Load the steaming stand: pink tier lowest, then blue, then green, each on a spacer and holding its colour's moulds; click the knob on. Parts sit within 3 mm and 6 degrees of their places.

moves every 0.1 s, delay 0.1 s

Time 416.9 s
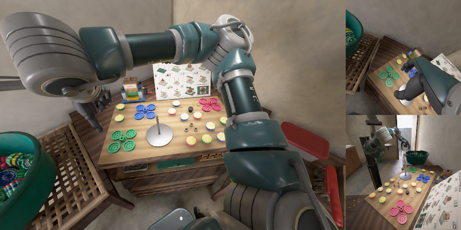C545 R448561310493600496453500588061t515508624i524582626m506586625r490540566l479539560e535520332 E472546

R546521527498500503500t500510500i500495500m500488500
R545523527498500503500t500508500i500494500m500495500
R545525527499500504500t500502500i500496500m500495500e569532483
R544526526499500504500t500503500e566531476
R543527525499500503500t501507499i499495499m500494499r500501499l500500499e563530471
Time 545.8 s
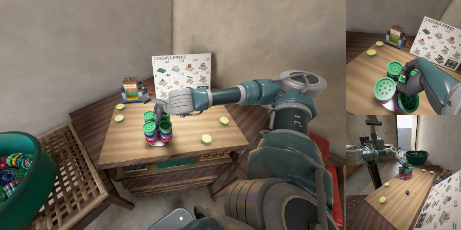C545 R481597343463593496486498599022t515528624i523566625m507565625r490542556l478542551e586545321 E472546

Rr500498503l500500502
hold
Rl500500501
R499495499r500500501l500500501
R500488499m500501500
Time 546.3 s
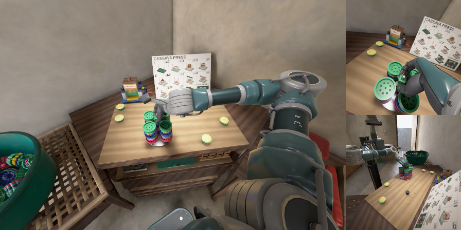C545 R481597343464593496486498599028t515525624i523568625m507568625r490540559l478542553e586545321 E472546

R506486499r500500502l500500501
R516489500l501498503
R531495501500499499500t500494500i500506500m500506500r500499503l501498503
R546500502500498498500t500488500i500512500m500511500r500499503
R555505500500497498500t500484500i500516500m500516500r500500502l500500502
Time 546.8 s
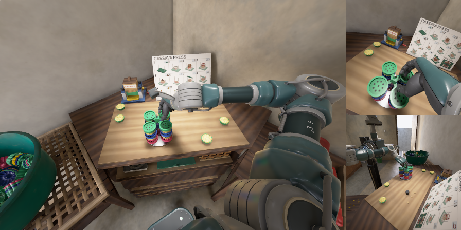C545 R490593344464593496485499599034t515523624i523571625m507572625r490540562l478540556e592546315 E472546

R558510498500496498500r500500502l500500502
R557514495500495497500r500500502
R556516492500495496500r500500502e533522435
R554518488500495496500l501500501
R553521485500495497500
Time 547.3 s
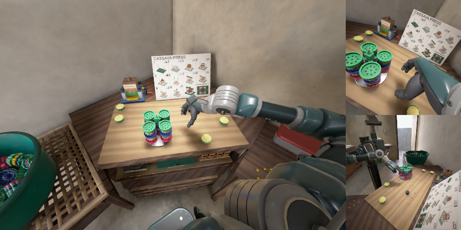C545 R519599342469595493478499597062t515508624i524585625m507585625r490540565l478540559e612556287 E472546

R550525483500495497500
R547528482500495497500l500499501e509510439
R537528485500496497500
R525526489500497497500
R513520495
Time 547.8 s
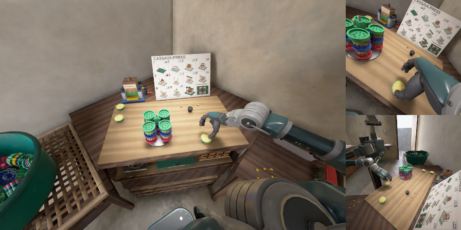C545 R541611335473596492470500595062t514508624i523585625m507586625r490540566l479539560e619562257 E472546

R504514498
R500508500
hold
hold
hold
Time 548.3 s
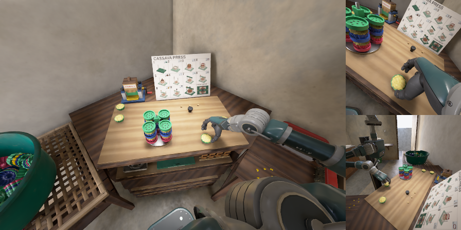C545 R544617334475596491469501595062t514508624i523585625m507586625r490540566l479539560e619561254 E472546

hold
hold
R498500500
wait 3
R499506500
R499513501e500503502
R499518501
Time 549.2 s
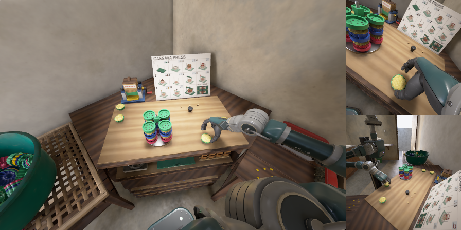C545 R544618334475596491469501595062t515508624i523585625m507586625r490540566l479539560e619561255 E472546

R498519500t501501500i500499500
R498515499t501505500i500497500m499497500l500500499
R499510499t500501500i500499500m499500500
Rm500499500
R499502499
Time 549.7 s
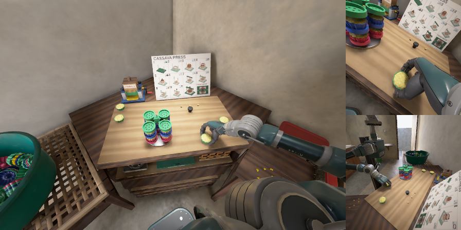C545 R543625335475596491469501595058t515511624i523583625m506584625r490540566l478539559e619561257 E472546

Rt500499500
Rt500505500i500495500m500495500l500500501
hold
Ri500495500m500495500
Rt500504500i500495500m500495500
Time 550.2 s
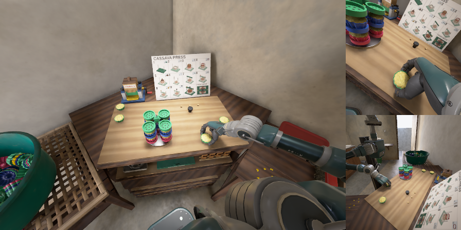C545 R543626334475596491469501595052t515513624i524580625m506580625r490540566l478539560e619561257 E472546

Rt500499500i501500500m500495500
Rm500499500
Rt500506500i500498500m500499500l501500499
Rt501513499i499494500m500497499r500501498l501500497
Rt501517498i499492499m500494498r500500497
Rt501514498r500500497
R499495500t501515498i499491499m500491498r500500497l501501497
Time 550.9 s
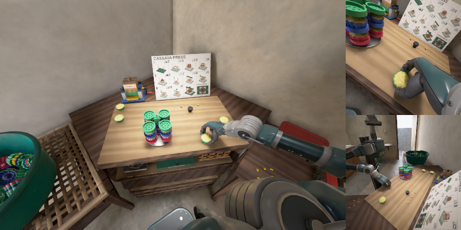C545 R543626334475596491469501595048t515515625i524578626m506578625r490540564l479539558e619561257 E472546

R498487500r500500497
R493476502e500501501
R484466505r500500497l500500498e500502510
R474460509500501500500e498501525
R465460512500502500500r500501497l500500498e496497539
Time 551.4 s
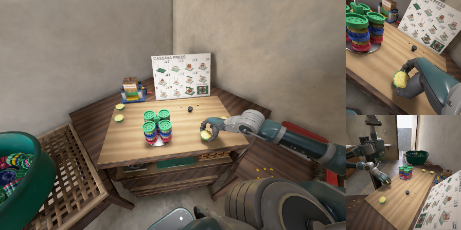C545 R541617336475596491470500595047t515515625i524578626m507577625r490540560l479540554e619562258 E472546

R460463515
R457467516500501500500
R455469516500501500500r499501499l500501499
R454470516500502500500
R453471515
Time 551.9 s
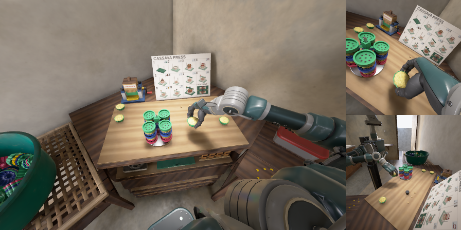C545 R522599343475596492472501596047t515515625i524578626m507577625r490541557l479540552e614557283 E472546

R453472514501502500500r500501499l500501499
R452473513
R451474511500502501500e463475544
R450479509
R448484506501502500500
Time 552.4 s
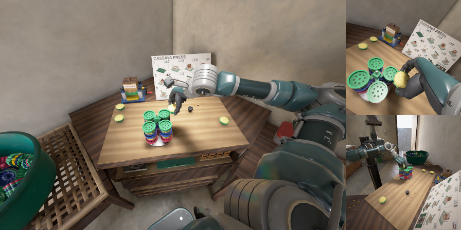C545 R498586350474596492475501597047t515515625i524578626m507577625r490542556l478541551e598546309 E472546

R448495502
R450505498501501500500
R460514496500501501500
R474516496
R487515497
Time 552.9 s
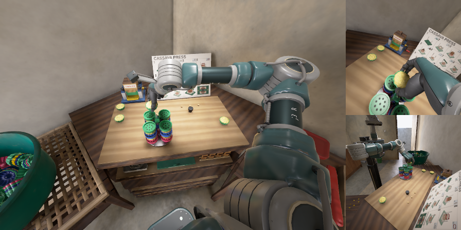C546 R474585352474596493477501597047t515515625i524578626m507577625r490542556l478541551e577538326 E472546

R495511497
R498507498
hold
hold
R500499498
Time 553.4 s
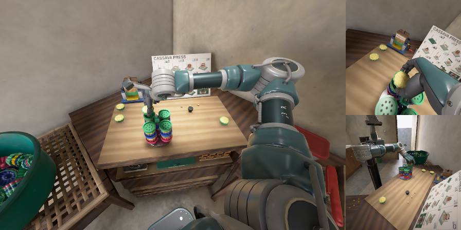C546 R471590351474596493477500597047t515515625i524578626m507577625r490542556l478541551e573540328 E472546

hold
hold
R500503498500500499500
R500507497
R500511497
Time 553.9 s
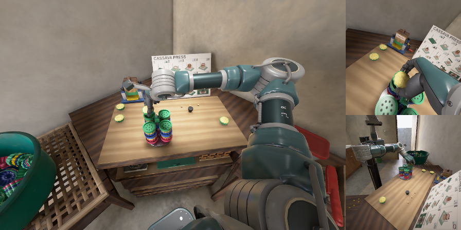C545 R471591351474596493477501597047t515515625i524578626m507577625r490542556l478541551e573540328 E472546

R500511498t500511498i500494499m500494499r500501500
R500508499t500504500i500498500m500498500
R500504499t500499500i500501500m500501500r500499500
Ri500502500m500501500r500499500e501497499
Rt500499500i500502500m500502500
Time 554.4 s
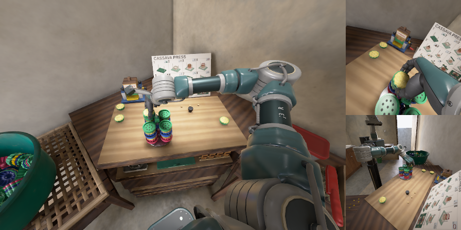C546 R471595351474596493477501597050t515513625i524579626m507578625r490542556l478541551e573542328 E472546

Rt500498500i500502500m500502500
Rt500495500i500505500m500506500r500500501l500499501
Ri499505500r500498503l501498503
Rr500499506l501498505
Rt500499500
